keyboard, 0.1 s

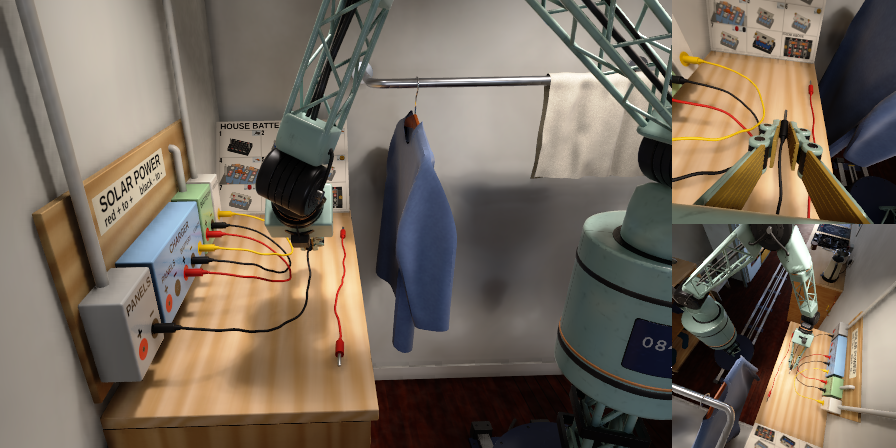R -69 445 890, 1 68 74, 100 0 -1, 14. Base. Camera 541, -1 41 91, 100 2 0

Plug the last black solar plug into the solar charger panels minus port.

> a7 r3 s12 q6 x14
